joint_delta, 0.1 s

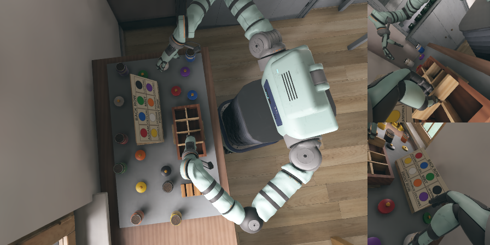R joints 43 92 -10 123 107 -81 51, 496 -303 167, 0 0 -100, 94 34 0, 81, tips 13 -10 103, 18 89 104, 3 90 105. L joints 84 55 -57 101 131 -78 -20, 499 58 97, 0 -4 -100, 18 98 -4, 1, tips 13 -31 104, 18 -45 105, 3 -45 106. Torso joints 139. Base. Camera 541 98 1105, -4 -14 -99, -96 27 0

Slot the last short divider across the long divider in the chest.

R501500500500500500500500 L499500500500499500499502t500502500i500499500m500498500 B500500500
